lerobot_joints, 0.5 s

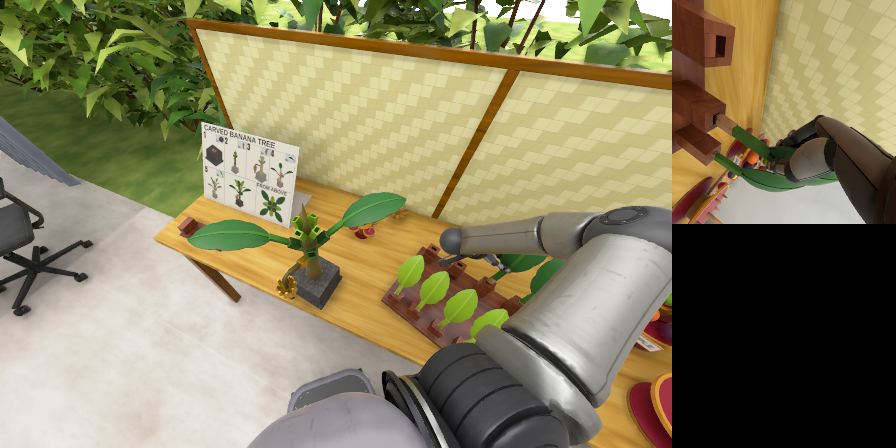R joints 140 66 -11 105 48 89 -105, 263 -559 185, -75 -50 -44, 57 -82 -5, 4, tips 13 28 105, 18 45 106, 4 46 105, -10 48 102. Torso joints 836. Base. Camera 122 -24 742, 59 -18 -79, -29 -96 0
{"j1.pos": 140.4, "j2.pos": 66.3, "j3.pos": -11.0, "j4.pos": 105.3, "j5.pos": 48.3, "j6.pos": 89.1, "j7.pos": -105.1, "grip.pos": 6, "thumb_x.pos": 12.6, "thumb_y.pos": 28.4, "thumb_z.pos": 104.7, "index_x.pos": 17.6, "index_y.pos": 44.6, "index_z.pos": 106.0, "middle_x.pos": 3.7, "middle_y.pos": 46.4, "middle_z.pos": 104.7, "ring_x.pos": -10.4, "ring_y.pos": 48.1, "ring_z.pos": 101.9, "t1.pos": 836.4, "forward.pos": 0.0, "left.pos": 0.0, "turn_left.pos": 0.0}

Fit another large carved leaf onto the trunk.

{"j1.pos": 137.7, "j2.pos": 67.8, "j3.pos": -8.3, "j4.pos": 104.4, "j5.pos": 47.1, "j6.pos": 89.7, "j7.pos": -105.1, "grip.pos": 0, "thumb_x.pos": 12.9, "thumb_y.pos": 32.6, "thumb_z.pos": 103.7, "index_x.pos": 18.1, "index_y.pos": 42.0, "index_z.pos": 105.7, "middle_x.pos": 3.8, "middle_y.pos": 45.8, "middle_z.pos": 104.5, "ring_x.pos": -10.3, "ring_y.pos": 47.7, "ring_z.pos": 101.8, "t1.pos": 837.7, "forward.pos": 0.0, "left.pos": 0.2, "turn_left.pos": 0.0}
